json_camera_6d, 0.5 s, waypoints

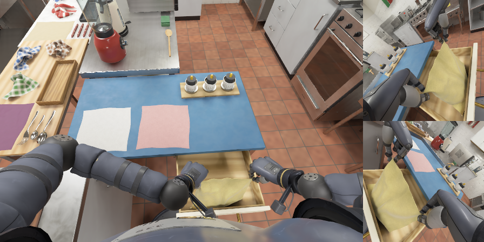R 267 209 643, 0 53 85, -57 -69 44, 0, tips 15 38 125, 17 52 126, 6 45 63, -10 43 56, -22 42 51. L 57 225 634, 0 53 84, -60 67 -43, 0, tips 16 -39 125, 17 -52 126, 6 -45 63, -10 -43 56, -22 -41 51. Base. Head -5 58. Camera 1610, 0 -53 -85
{"right": {"position": [0.267, 0.209, 0.643], "rotation": [-0.819, 0.485, -0.305, -0.573, -0.693, 0.437], "gripper": 0.000, "thumb": [0.015, 0.038, 0.125], "index": [0.017, 0.052, 0.126], "middle": [0.006, 0.045, 0.063], "ring": [-0.010, 0.043, 0.056], "little": [-0.022, 0.042, 0.051]}, "left": {"position": [0.057, 0.225, 0.634], "rotation": [0.797, 0.512, -0.321, -0.604, 0.672, -0.428], "gripper": 0.000, "thumb": [0.016, -0.039, 0.125], "index": [0.017, -0.052, 0.126], "middle": [0.006, -0.045, 0.063], "ring": [-0.010, -0.043, 0.056], "little": [-0.022, -0.041, 0.051]}, "base": [0.000, 0.000, 0.000], "head": [-0.088, 1.011]}

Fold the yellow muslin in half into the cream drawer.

{"right": {"position": [0.264, 0.188, 0.680], "rotation": [-0.819, 0.486, -0.304, -0.573, -0.693, 0.437], "gripper": 0.000, "thumb": [0.016, 0.051, 0.121], "index": [0.019, 0.041, 0.122], "middle": [0.006, 0.045, 0.063], "ring": [-0.010, 0.044, 0.056], "little": [-0.021, 0.042, 0.051]}, "left": {"position": [0.054, 0.203, 0.671], "rotation": [0.797, 0.511, -0.322, -0.604, 0.674, -0.426], "gripper": 0.000, "thumb": [0.016, -0.051, 0.122], "index": [0.018, -0.041, 0.122], "middle": [0.006, -0.045, 0.063], "ring": [-0.010, -0.043, 0.056], "little": [-0.021, -0.041, 0.051]}, "base": [0.000, 0.000, 0.000], "head": [-0.087, 1.010]}
